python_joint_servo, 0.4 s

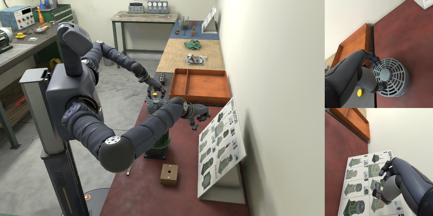R joints 125 67 -120 119 82 -36 8, 542 -219 243, 35 0 -94, 65 72 24, 10, tips 17 29 106, 18 64 108, 7 43 74, -10 41 66, -22 39 60. L joints 109 81 -123 132 50 -54 59, 451 306 96, 2 1 -100, -100 9 -2, 54, tips 15 -13 124, 24 -81 125, 7 -82 126, -10 -40 66, -22 -39 59. Torso joints 695. Base. Camera 215 -1022 873, 17 83 -54, 98 -21 -1
right.servo_j([2.183, 1.167, -2.097, 2.072, 1.439, -0.624, 0.135])
right.gripper.move(0.010)
right.move_thumb(0.017, 0.029, 0.106)
right.move_index(0.018, 0.064, 0.108)
right.move_middle(0.007, 0.043, 0.074)
right.move_ring(-0.010, 0.041, 0.066)
right.move_little(-0.022, 0.039, 0.060)
left.servo_j([1.909, 1.422, -2.146, 2.301, 0.866, -0.945, 1.034])
left.gripper.move(0.054)
left.move_thumb(0.015, -0.013, 0.124)
left.move_index(0.024, -0.081, 0.125)
left.move_middle(0.007, -0.082, 0.126)
left.move_ring(-0.010, -0.040, 0.066)
left.move_little(-0.022, -0.039, 0.059)
torso.move(0.695)
base.move(0.000, 0.000, 0.000)

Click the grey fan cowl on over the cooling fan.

right.move_thumb(0.017, 0.028, 0.107)
right.move_little(-0.021, 0.039, 0.059)
left.servo_j([1.844, 1.393, -2.165, 2.270, 0.805, -0.905, 1.076])
left.move_ring(-0.010, -0.040, 0.065)
left.move_little(-0.021, -0.039, 0.059)
